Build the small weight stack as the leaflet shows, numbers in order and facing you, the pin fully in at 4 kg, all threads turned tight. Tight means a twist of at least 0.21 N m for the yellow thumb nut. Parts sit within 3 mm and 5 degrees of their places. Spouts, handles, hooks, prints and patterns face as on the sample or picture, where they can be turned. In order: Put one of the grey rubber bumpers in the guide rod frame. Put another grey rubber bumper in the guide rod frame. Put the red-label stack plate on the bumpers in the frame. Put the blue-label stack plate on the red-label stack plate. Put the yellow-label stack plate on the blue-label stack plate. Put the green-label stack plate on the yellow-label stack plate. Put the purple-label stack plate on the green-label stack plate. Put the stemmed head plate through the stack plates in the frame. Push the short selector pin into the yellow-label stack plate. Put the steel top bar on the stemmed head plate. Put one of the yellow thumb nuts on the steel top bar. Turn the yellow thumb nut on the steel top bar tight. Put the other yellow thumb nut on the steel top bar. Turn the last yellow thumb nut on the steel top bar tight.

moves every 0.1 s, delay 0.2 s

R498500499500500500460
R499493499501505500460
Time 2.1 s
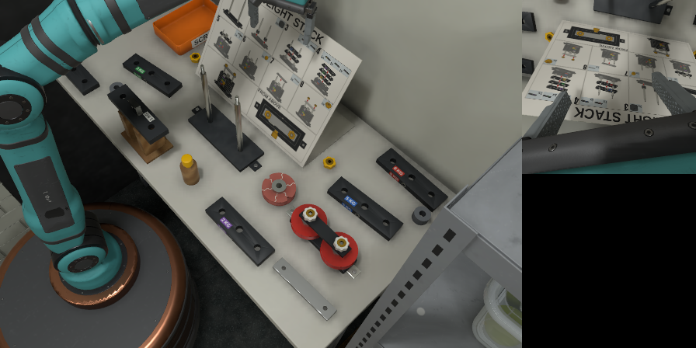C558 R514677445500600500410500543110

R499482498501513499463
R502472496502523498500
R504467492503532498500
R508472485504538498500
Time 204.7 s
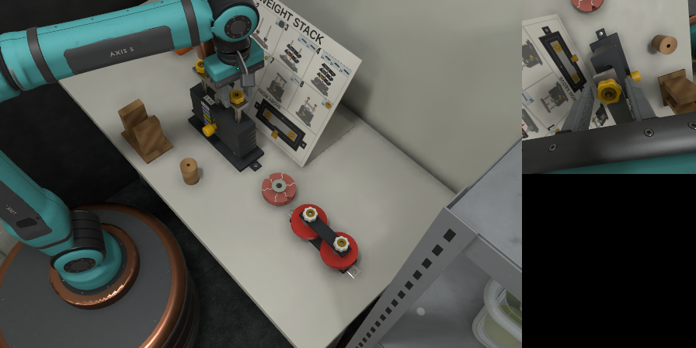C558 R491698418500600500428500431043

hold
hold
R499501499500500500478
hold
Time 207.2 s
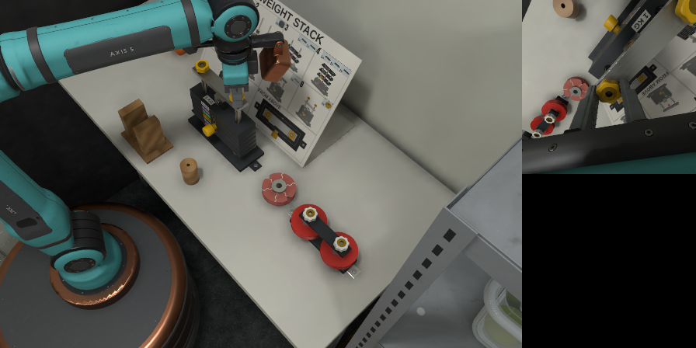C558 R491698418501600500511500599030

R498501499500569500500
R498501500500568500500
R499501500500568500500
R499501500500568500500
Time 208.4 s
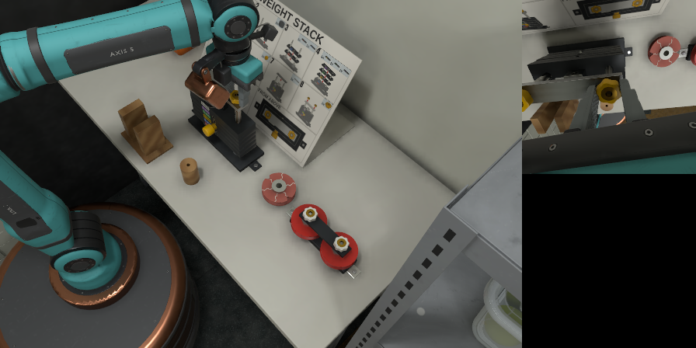C558 R490698418500600500564500423030

hold
hold
hold
R499501500501500500513
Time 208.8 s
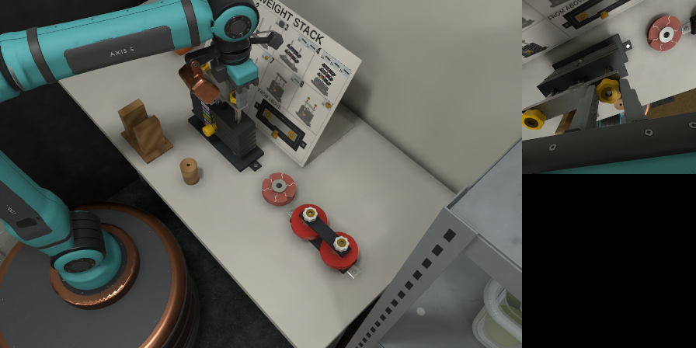C558 R490698418500600500551500414030

hold
hold
hold
R499500499500492500500
R499500499500478500500
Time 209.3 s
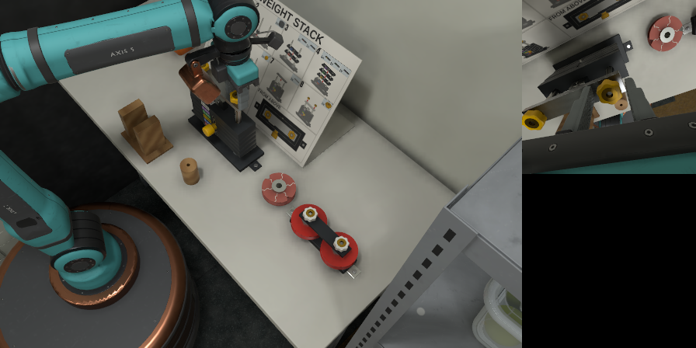C558 R490698418500600500551500414043

R499500499500460500500
R499500499500445500500
R498500499500436499500
R499501499500432499500
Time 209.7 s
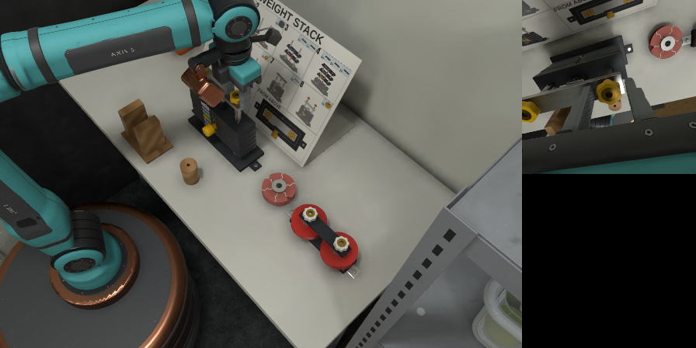C558 R491698418500600501573501432043

R498501499500431499500
R499501500500431500500
R499500500500431500500
R499500500500431499500
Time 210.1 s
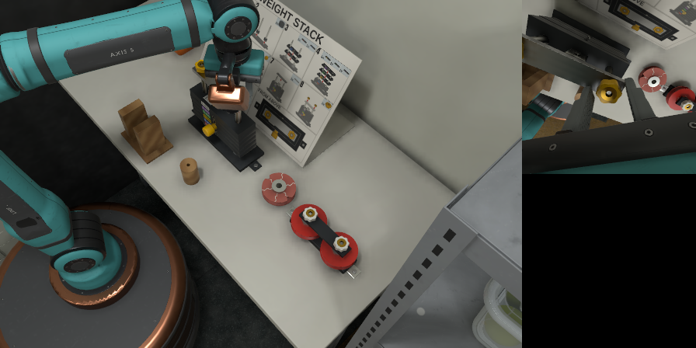C558 R490698418500600500600500504043

R499500499500430499500
R498500499500430499500
R499500499500430500500
R499501499500431500500
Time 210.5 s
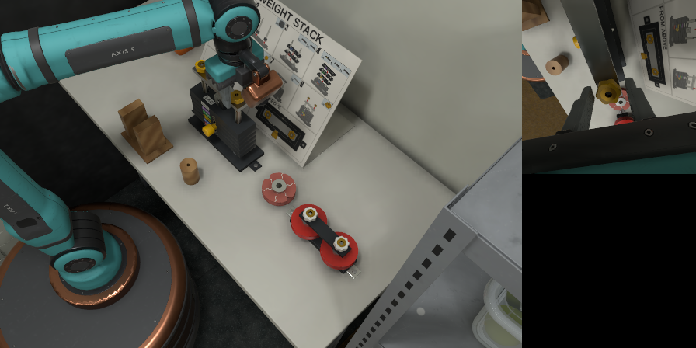C558 R490698418500600500566500575043

R499501499501431500500
R498501499501431499500
R498500500501431499500
R499500500500431499500
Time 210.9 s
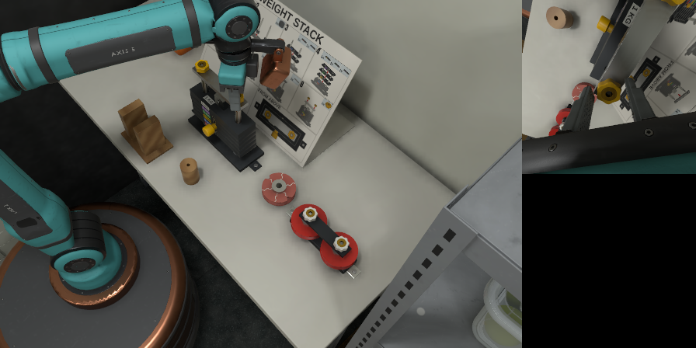C558 R491698418500600500491500600043

R499500500500430500500
R499501499500430500500
R499500499500430500500
R499500499500431500500
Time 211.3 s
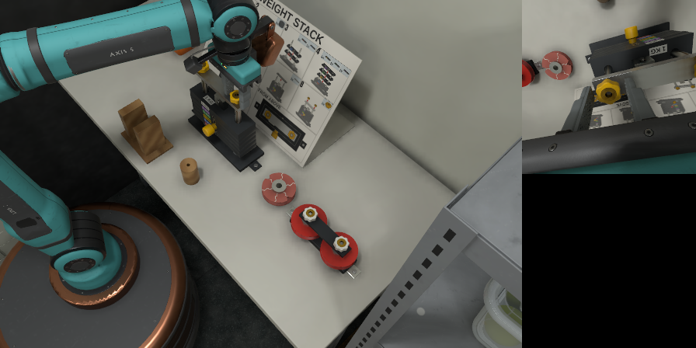C558 R490698418500600500421500562043

R499500499500431500500
R499501500500431500500
R499501499500431500500
R499500500500431500500
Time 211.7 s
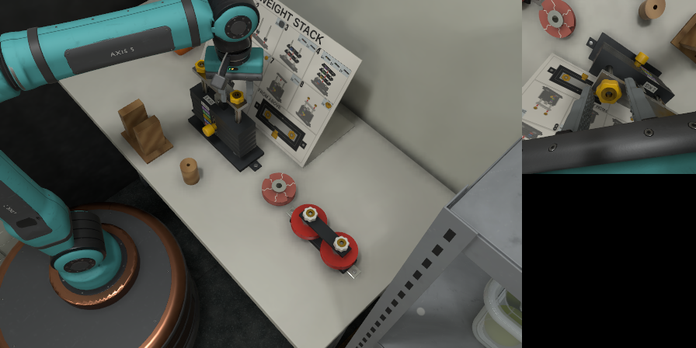C558 R490698418500600500401500485043

R499500499500437500500
R499500500500449500500
R499501499500466500500
R499501499500482500500
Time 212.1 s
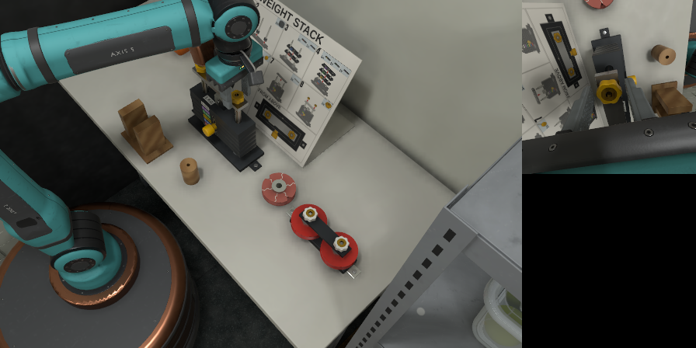C558 R491698418500600500440500420043

hold
hold
R498500500500500500475
hold
